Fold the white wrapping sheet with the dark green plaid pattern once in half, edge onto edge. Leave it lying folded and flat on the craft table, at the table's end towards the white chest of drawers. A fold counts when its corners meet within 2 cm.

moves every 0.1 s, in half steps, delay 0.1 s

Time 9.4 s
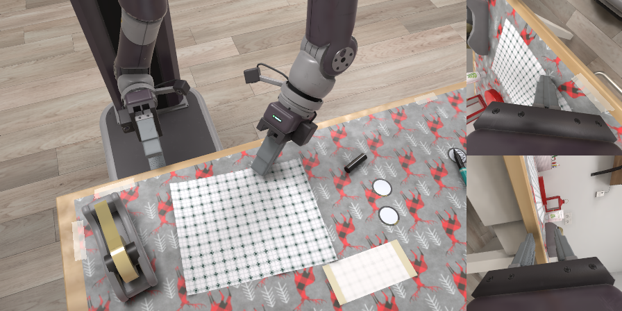C560 R466641328533501406500400500040e461574380 L511643327462582458555557561000e520529373

L478500530
L488498517
L497498505500500500500
hold
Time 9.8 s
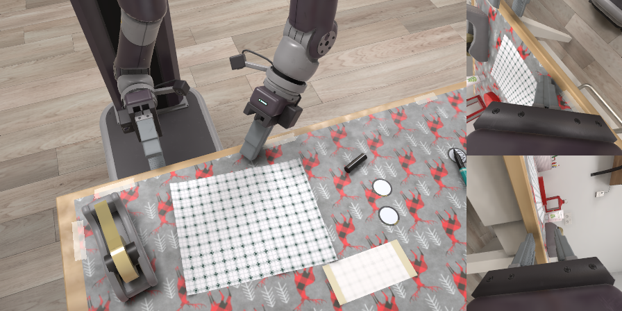C560 R466641328533501406500400500040e461574379 L507643334463582457554557562000e518528376

L497498500
hold
hold
R497498503 L497496503
L494496502
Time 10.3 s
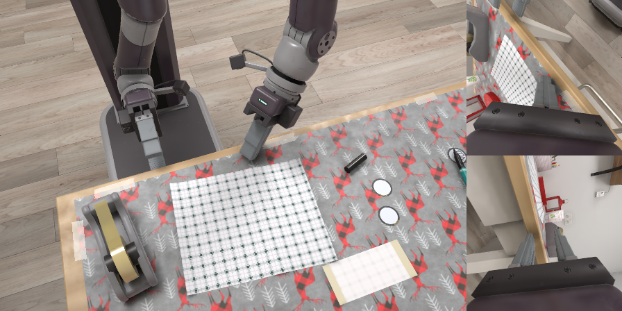C560 R466641328533501406500400499040e461574379 L507642334463582457554557562000e518527376

R496498501
hold
hold
hold
L502484496
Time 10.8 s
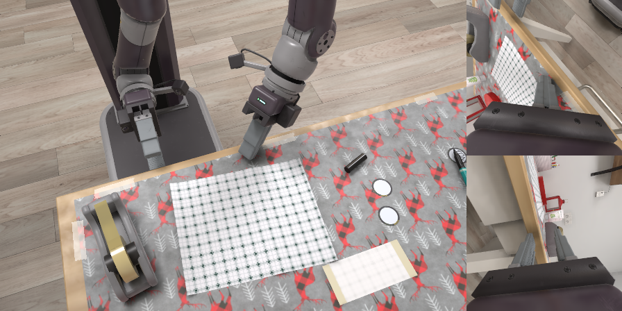C560 R466641328533501406500400499040e461574379 L506642334463582457554557562000e518527376

L504470489
L514478473500502500500
L525490454500506500500
L538496439500510500500
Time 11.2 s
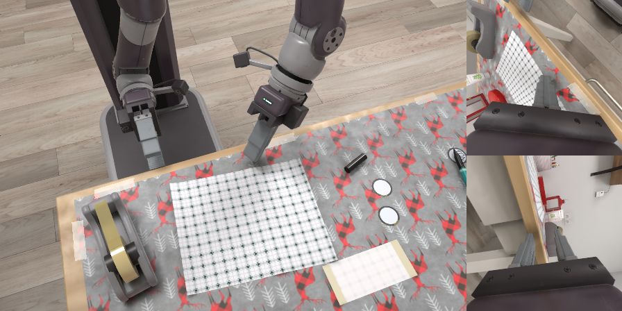C560 R466641328533501406500400500040e461574379 L509638330463582457554557562000e518525375

L547496428500512500500
L544496436500510500500
L532498451500508500500
L518508468
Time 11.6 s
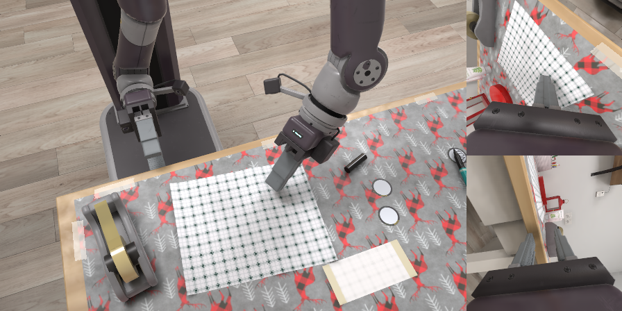C560 R466641328533501406500400499040e461574379 L519638314458582461559557557000e523532369

L507518484
L501520494
L499518498
L497510500
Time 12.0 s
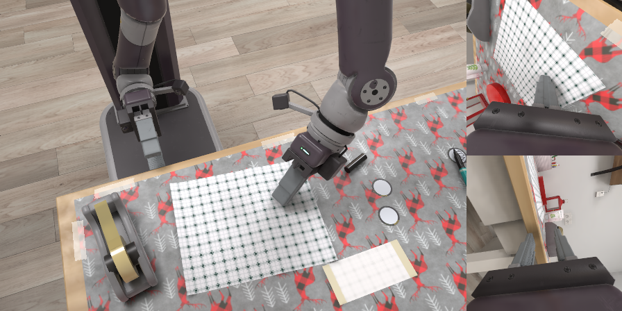C560 R466641328533501406500400499040e461574379 L520643312458582461559557557000e524537368

hold
hold
L490504516500498500500
R498500501 L481506528500496500500
